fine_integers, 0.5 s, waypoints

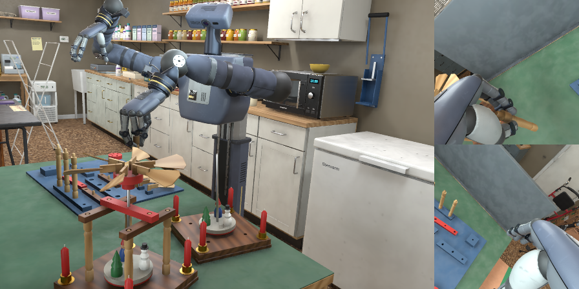R 461 -229 412, 0 0 -100, 100 0 0, 96, tips 15 -12 123, 21 106 124, 4 106 125, -13 107 122, -28 104 102. L 675 315 233, 0 0 -100, -100 10 0, 7, tips 15 -33 124, 23 -54 125, 6 -57 125, -10 -42 57, -22 -41 52. Base. Camera 1236 1057 466, -74 -63 -24, -66 75 5
46105,-22852,41172,-22206,-22196,8,9600,1495,-1204,12306,2111,10565,12424,395,10633,12532,-1254,10668,12163,-2814,10436,10223,67466,31478,23330,-21094,23218,-30,742,1483,-3303,12397,2327,-5422,12547,586,-5668,12537,-1038,-4175,5720,-2176,-4135,5184,0,0,0

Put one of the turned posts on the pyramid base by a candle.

46111,-22842,41226,-22213,-22200,7,9600,1492,-1200,12307,2113,10562,12425,393,10631,12533,-1256,10666,12164,-2815,10434,10224,64039,45657,22279,-21370,22958,-76,0,1513,-3980,12213,2261,-5124,12430,574,-5249,12367,-1022,-4266,5565,-2137,-4132,5173,-2,2,1
